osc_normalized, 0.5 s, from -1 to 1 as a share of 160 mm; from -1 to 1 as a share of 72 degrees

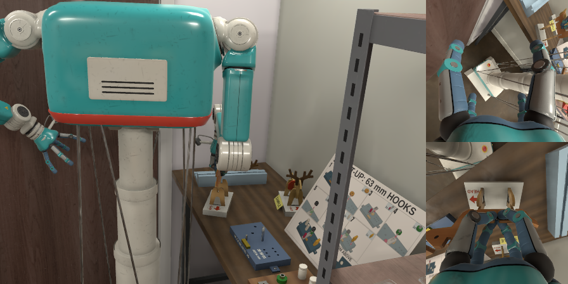R 218 -269 909, 1 0 -100, 52 -85 1, 4, tips 0 -9 122, 11 0 122, 0 8 123, -8 0 122. L 253 267 944, 23 -68 -70, 25 -66 71, 126, tips 0 73 123, 73 0 123, 0 -73 123, -73 0 123. Base. Camera -1166 -149 1519, 94 -6 -34, -5 -100 4

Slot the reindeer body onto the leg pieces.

[0.010, -0.007, -0.064, -0.024, 0.000, 0.000, 1.00, 0.000, 0.000, 0.000, 0.000, 0.000, 0.000, 0.000, 0.000, 0.000, 0.000, 0.000, 0.000, 0.000, 0.000, 0.000, 0.000, 0.000, 0.000, -1.00, 0.000, 0.000, 0.000, 0.000, 0.000, 0.000, 0.000, 0.000, 0.000, 0.000, 0.000, 0.000, 0.000, 0.000, 0.000]
